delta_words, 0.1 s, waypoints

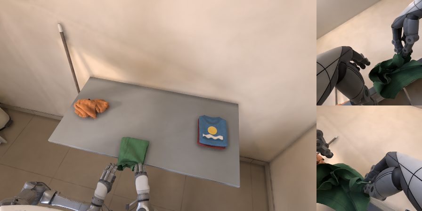R -100 1073 396, -14 47 87, -2 -88 47, 0, tips 18 47 133, 26 61 136, 6 60 136, -11 52 131. L -235 1110 379, 37 25 89, -10 97 -23, 101, tips 9 7 134, 25 -110 135, 7 -109 135, -11 -110 131. Base. Camera 1104, 1 79 62, 100 -1 0

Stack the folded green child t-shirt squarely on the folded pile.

R away 1 tipaway 0t501513495i497487495m500493496r500502500 L up 1 away 2 tipaway 0 open 2t500501500i500499500m500499500r500499500 B500500500
